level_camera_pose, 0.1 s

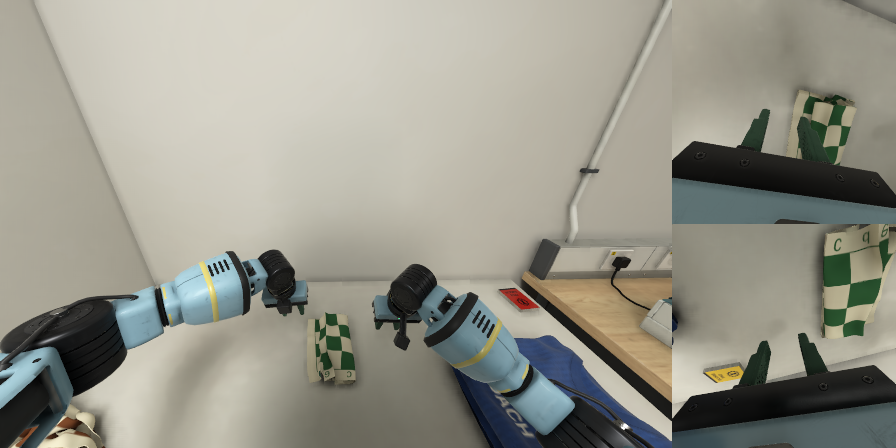R 138 501 434, -9 93 35, -100 -8 -4, 40. L -126 508 489, 7 94 32, 100 -8 3, 40. Base. Head 0 25. Camera 1465, 0 42 91, 100 0 0
R535625358491593535400492496040 L469627372507594532600492503040 B500500500 E500500

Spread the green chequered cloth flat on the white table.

R534632358491593536400492496040 L469634372507594532600492503040 E500501
